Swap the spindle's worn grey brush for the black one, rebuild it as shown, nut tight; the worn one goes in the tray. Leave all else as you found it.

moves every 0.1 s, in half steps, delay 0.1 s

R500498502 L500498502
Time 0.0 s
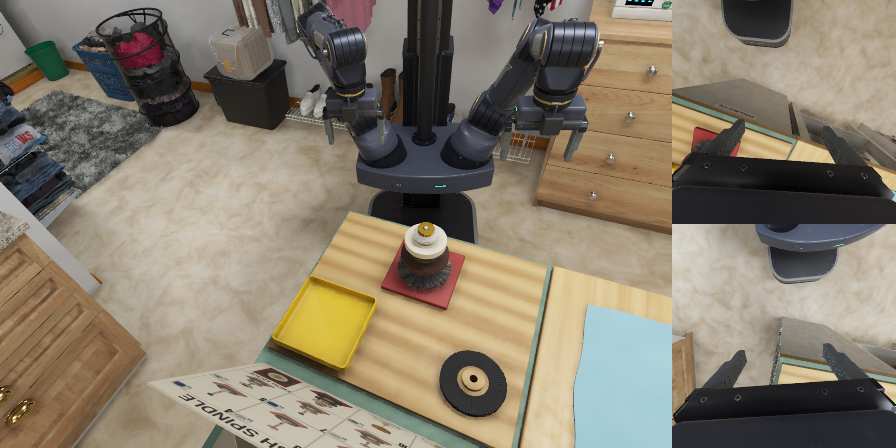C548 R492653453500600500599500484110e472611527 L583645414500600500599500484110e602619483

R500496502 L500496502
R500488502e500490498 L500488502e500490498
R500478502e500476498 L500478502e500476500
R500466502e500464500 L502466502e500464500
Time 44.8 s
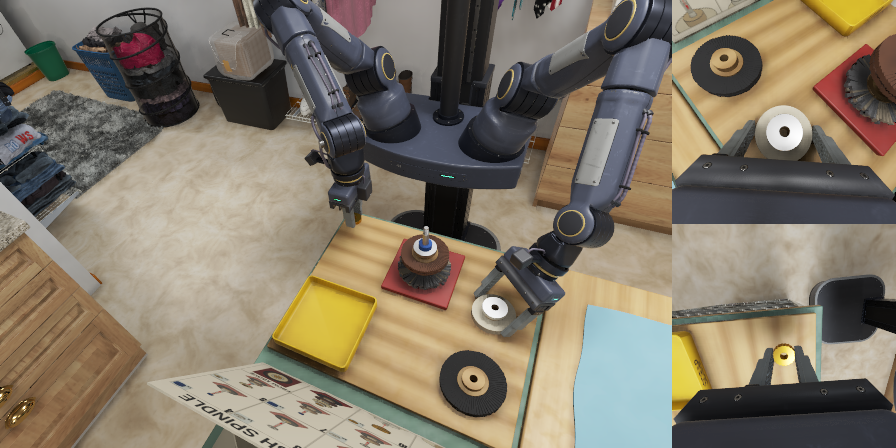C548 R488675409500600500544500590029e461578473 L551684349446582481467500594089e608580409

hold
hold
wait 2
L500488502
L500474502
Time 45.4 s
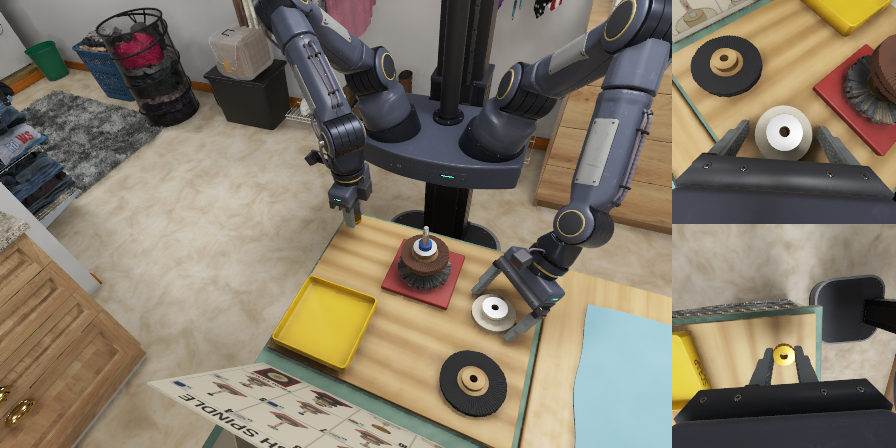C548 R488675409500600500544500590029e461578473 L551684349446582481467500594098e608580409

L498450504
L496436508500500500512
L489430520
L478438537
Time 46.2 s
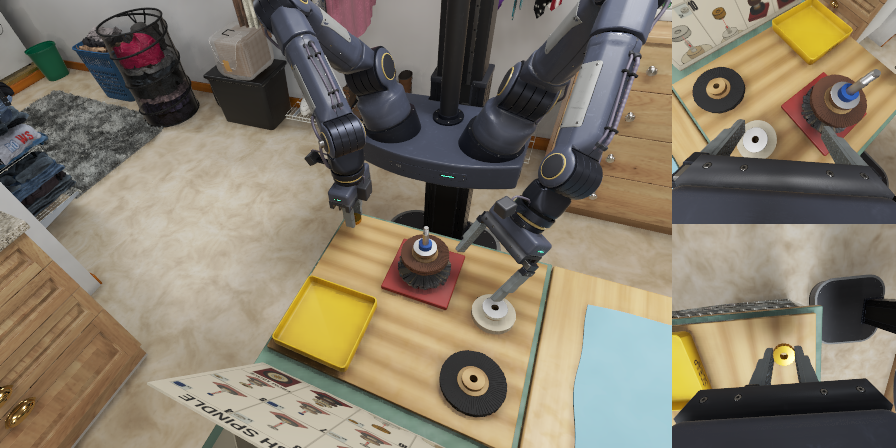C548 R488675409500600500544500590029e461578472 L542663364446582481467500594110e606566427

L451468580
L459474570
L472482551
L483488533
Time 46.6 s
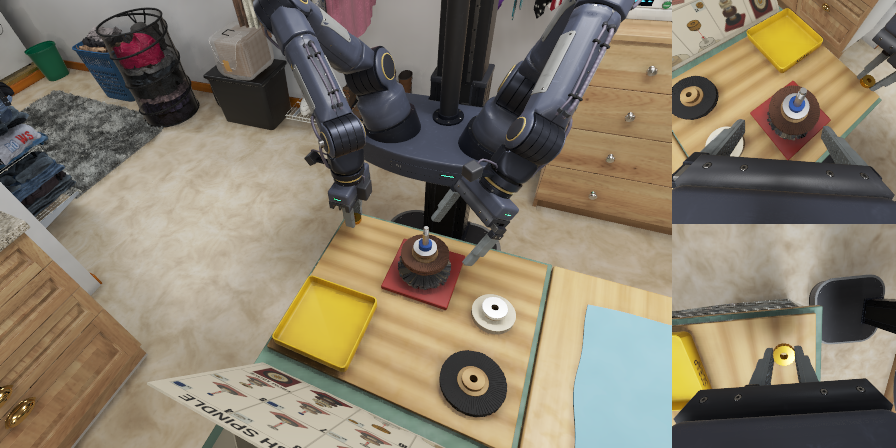C548 R488675409500600500544500590029e461578472 L534658377446582481467500594110e606562435

L491492516
hold
hold
hold
hold
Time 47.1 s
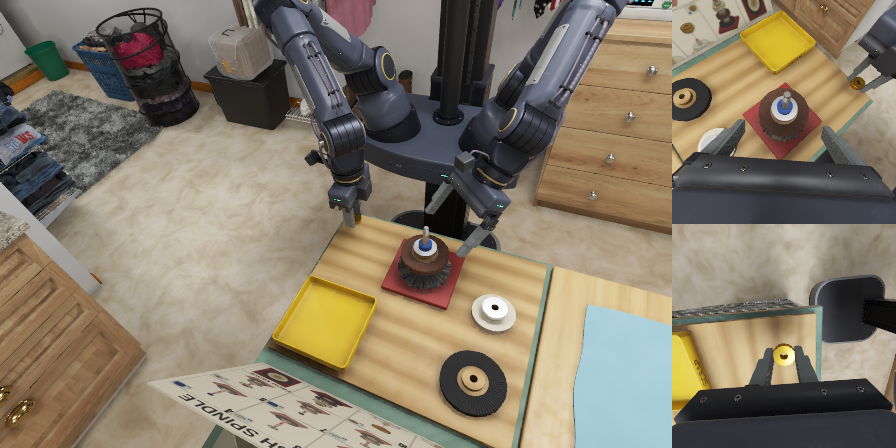C548 R488675409500600500544500590029e461578472 L533657380446582481467500594110e606561437

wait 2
L490506500
L478514495
L464526489
L457534486
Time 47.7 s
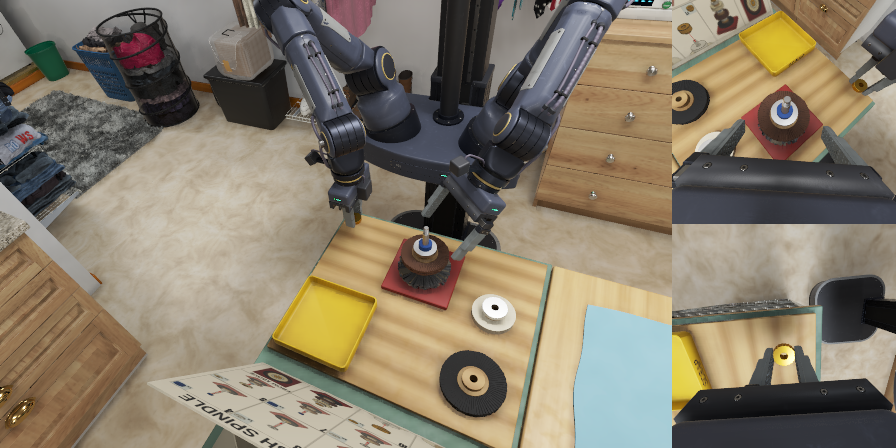C548 R488675409500600500544500590029e461578472 L529660378446582481467500594110e602562433

L460534488
L472528495
L486524497
L494520500
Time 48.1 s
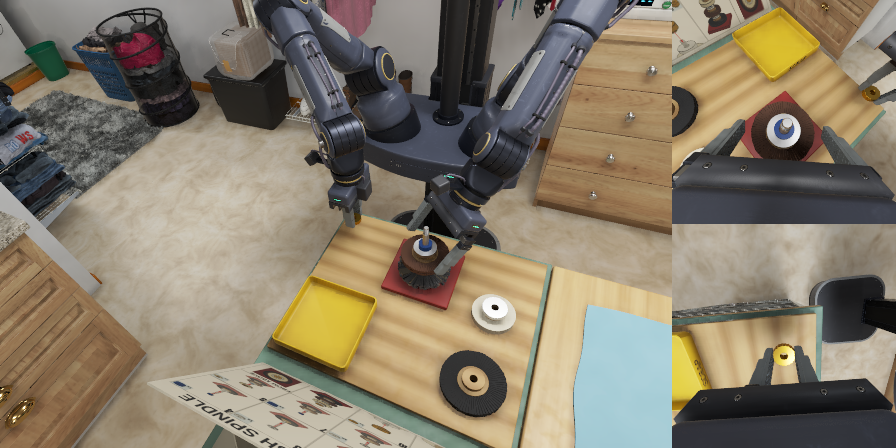C548 R488675409500600500544500590029e461578472 L522666376446582482467500594110e597565428

L498512500
hold
hold
L502498502500500500474
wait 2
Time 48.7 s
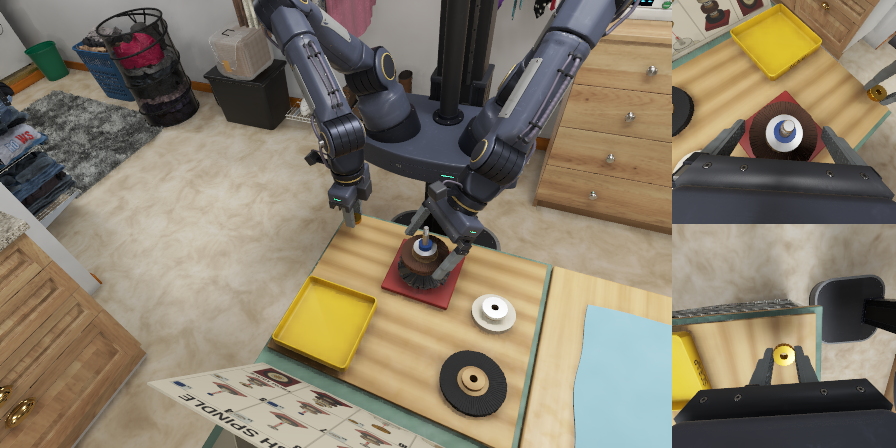C548 R488675409500600500544500590029e461578473 L522668376446582482467500594110e596566425

hold
hold
hold
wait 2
L500492502
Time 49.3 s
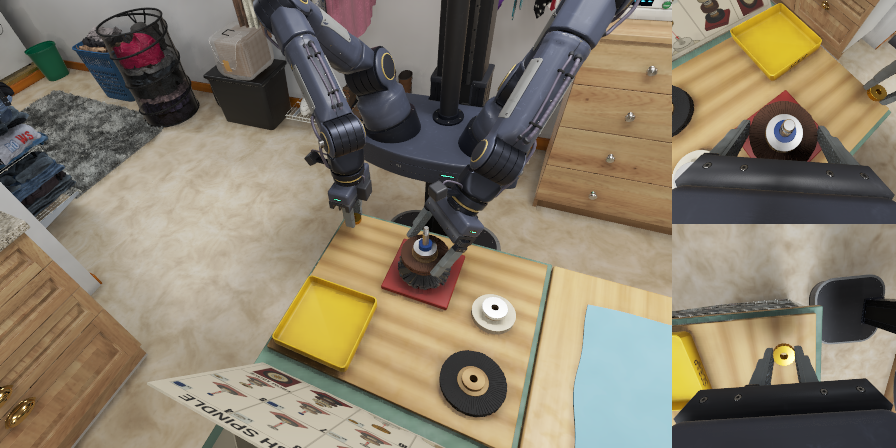C548 R488675409500600500544500590029e461578472 L522668376446582482467500594095e596566425

L500482502
L500462502
L500446502
L500428502e519482537
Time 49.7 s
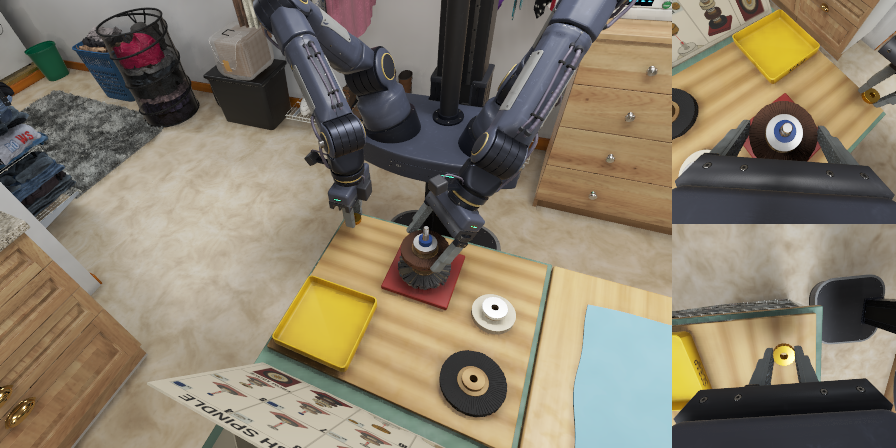C548 R488675409500600500544500590029e461578472 L522662376446582482467499594095e597564430

L500416502
L502414502
L500422500
L498442494
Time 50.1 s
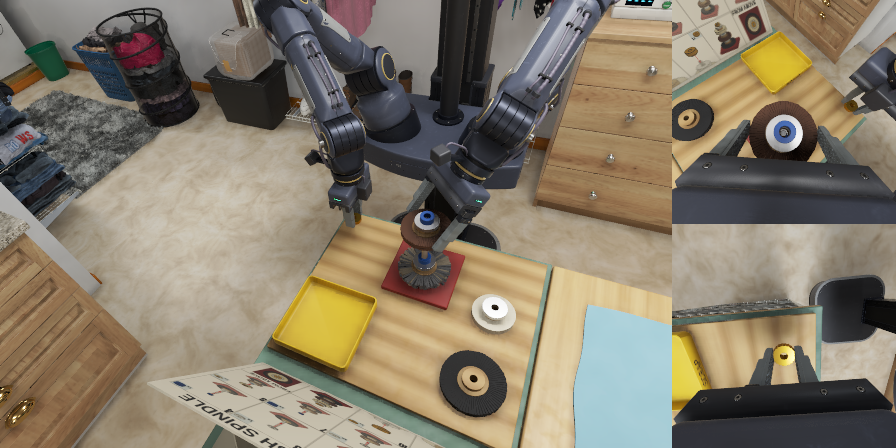C548 R488675409500600500544500590029e461578473 L522647376446582481467500594095e600561436

L495460486
L489478472
L484492457
L478504441
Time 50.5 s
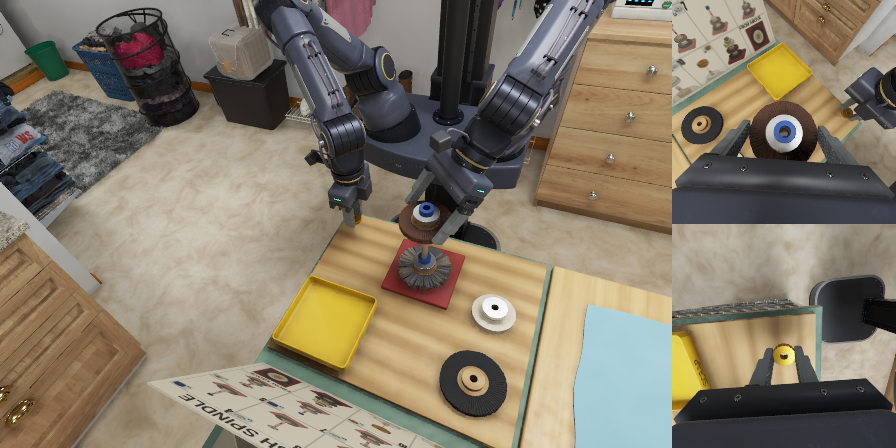C548 R488675409500600500544500590029e461578472 L520640372446582482467499594095e600560437

L475514429
L471532423
L471548423
L473566425498500502500
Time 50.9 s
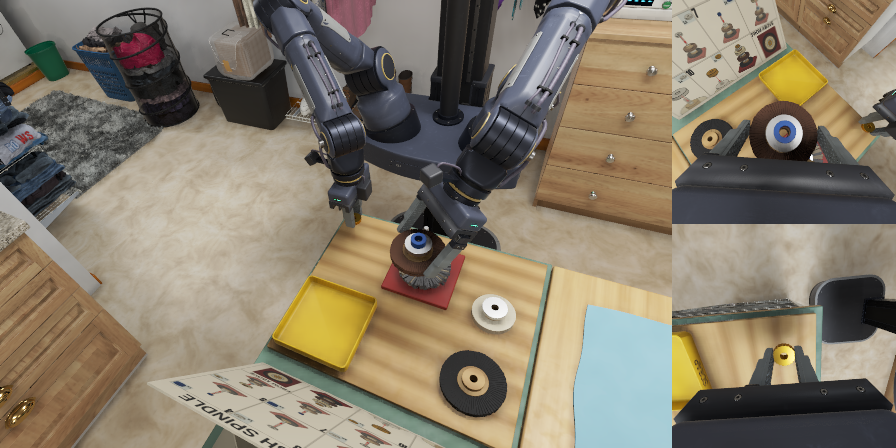C548 R488675409500600500544500590029e461578473 L515645357446582482467499595095e591565427

L475578427
L477580431
L477580435
L480572445
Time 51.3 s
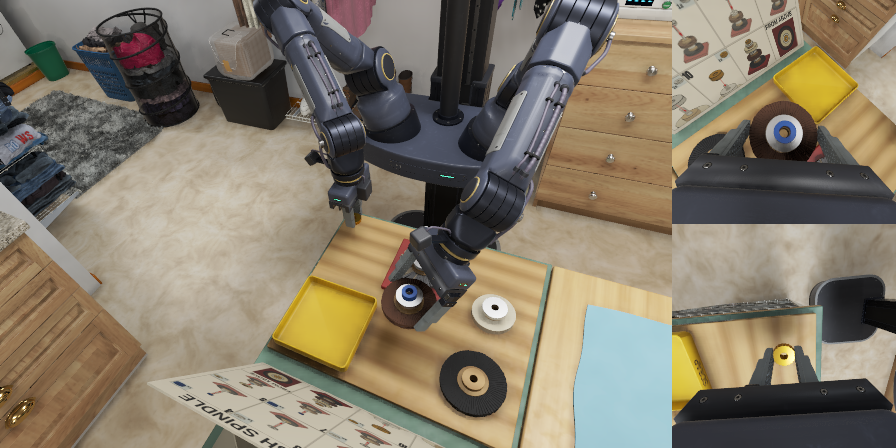C548 R488675409500600500544500590029e461578473 L509663340446582482468499595095e580580409

L484566457
L489558472
L495554484
L498538492
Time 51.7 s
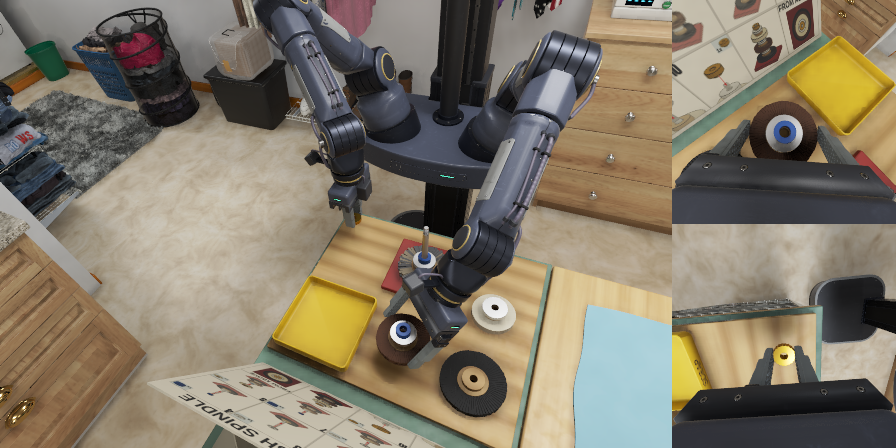C548 R488675409500600500544500590029e461578473 L506676333445582482467500595095e576590402

L500522500
L500510502
hold
hold
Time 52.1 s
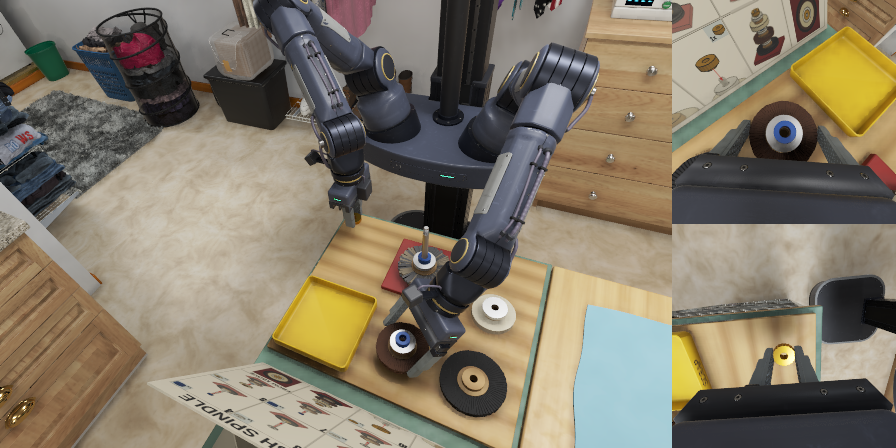C548 R488675409500600500544500590029e461578473 L506680332445582481467500595095e576592400

L502496502
hold
hold
hold
L500504502
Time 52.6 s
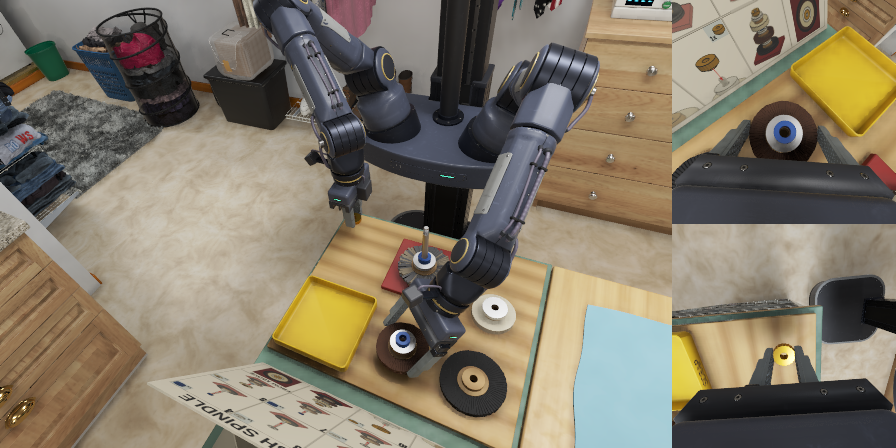C548 R488675409500600500544500590029e461578473 L506679332445582481467500595095e576592400

L500510502
L500514502
L502514502
L502512502
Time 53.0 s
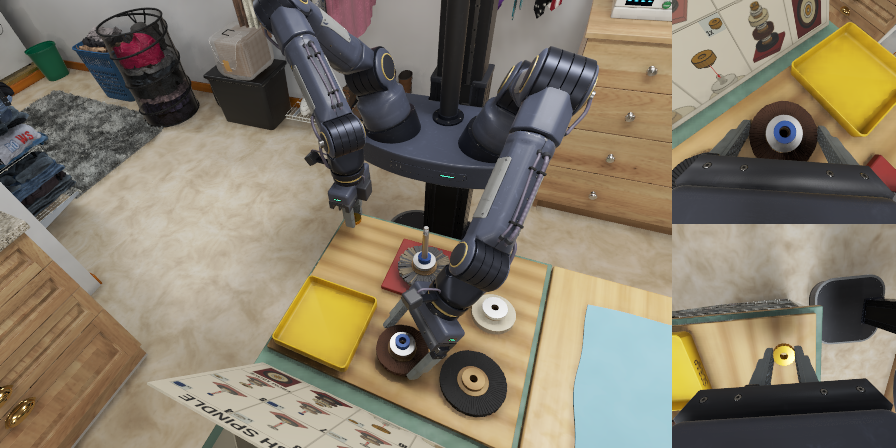C548 R488675409500600500544500590029e461578473 L506682332445582481467500595095e576593400

L500510502500500500515
hold
hold
L502498502
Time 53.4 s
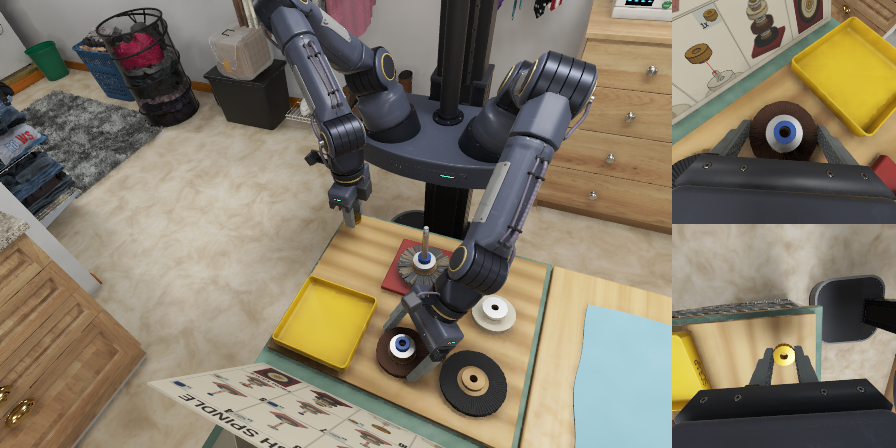C548 R488675409500600500544500590029e461578473 L506684332446582481467500595100e575595399

hold
hold
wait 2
L508490504
L518480507
